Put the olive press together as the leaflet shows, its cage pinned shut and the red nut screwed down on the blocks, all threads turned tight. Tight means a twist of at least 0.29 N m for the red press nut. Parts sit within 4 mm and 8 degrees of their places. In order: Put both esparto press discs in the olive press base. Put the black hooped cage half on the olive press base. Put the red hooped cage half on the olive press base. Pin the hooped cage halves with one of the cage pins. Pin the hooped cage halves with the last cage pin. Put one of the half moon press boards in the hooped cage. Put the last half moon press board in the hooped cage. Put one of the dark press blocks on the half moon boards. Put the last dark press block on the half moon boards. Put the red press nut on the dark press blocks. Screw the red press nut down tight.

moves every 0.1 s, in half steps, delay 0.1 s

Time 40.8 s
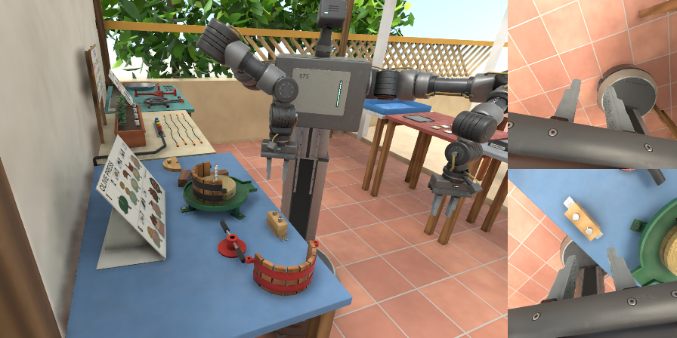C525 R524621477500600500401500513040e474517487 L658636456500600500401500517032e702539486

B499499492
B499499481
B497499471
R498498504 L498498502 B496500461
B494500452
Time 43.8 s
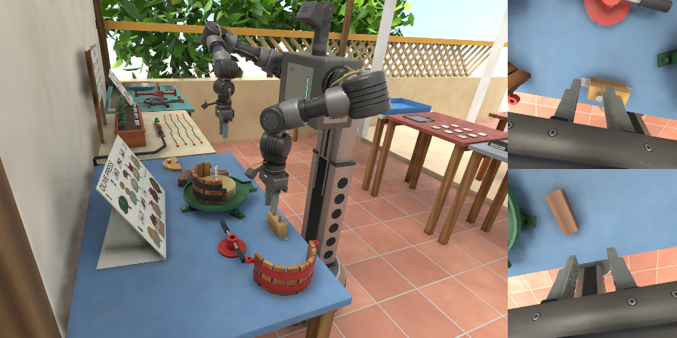C525 R471621580500600501462500592040e454517628 L519636454500600500464500593032e568539432

hold
hold
hold
R470512505 L507502472500500500508 B500500500
R440528512 L518502444
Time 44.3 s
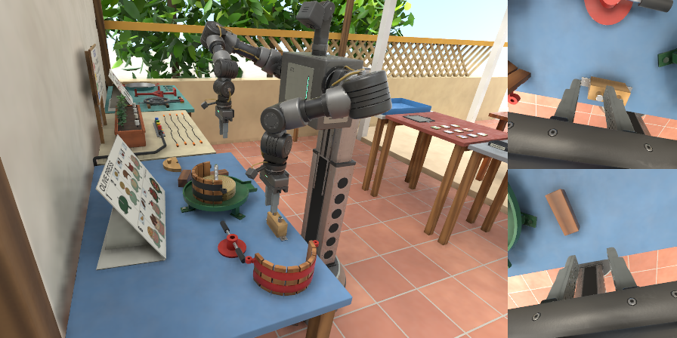C525 R470621580500600500461500592040e453518629 L519636454500600500465500593032e569539432

R413540516 L524504418
R402544515 L526506406
R392548517 L531508397500498500500
R392548517499498502500 L531506397
R393548519e486554513 L531506397
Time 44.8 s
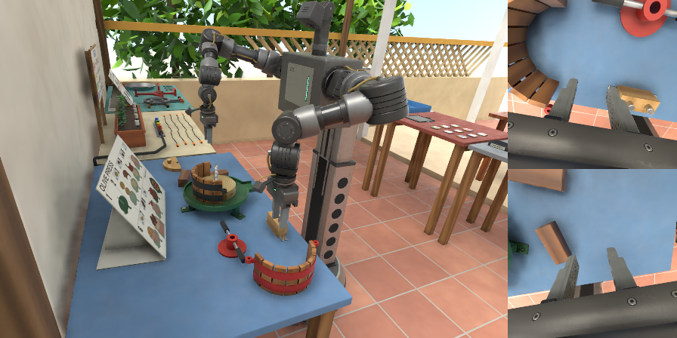C525 R447632584501600500461500592040e449528635 L526637432500600500464500593040e581542430

R393546519e486564509 L530506398
R393548519e489566499 L529506400
R392548518e494560486 L528504402
R392550518e497566476 L527504413
R398546515e500568464 L521504432e491514500
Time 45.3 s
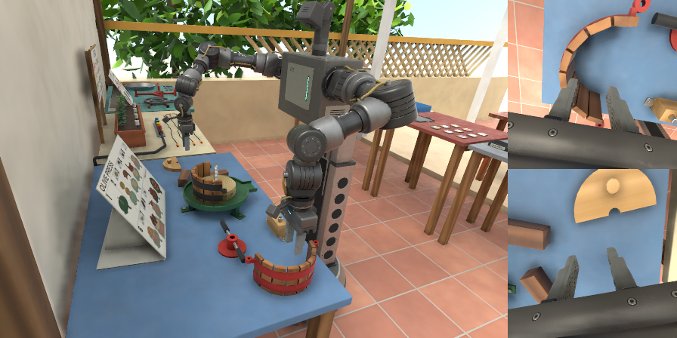C525 R420644589501600500461500592040e447544633 L533638406500600500464500593040e583544430

R409540514e505566455 L513504462
R428532513e507556452
R459518506e506536467 L498498499
R484506501
R498500499
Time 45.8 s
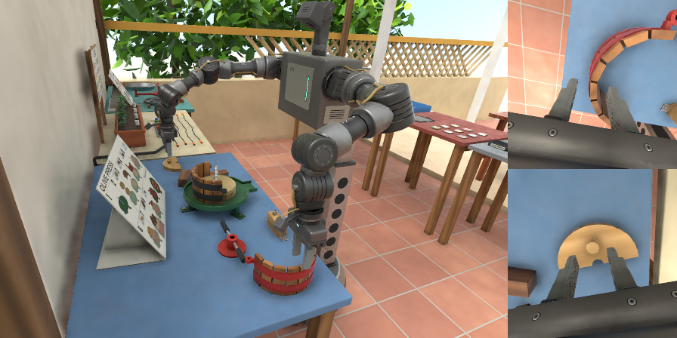C525 R402652592501600500461500592040e448555625 L535639399500600500464500593040e582545430

hold
hold
R501524498 L499518502500498500500
R503548499 L498536504
R504558500 L500550504e492530498
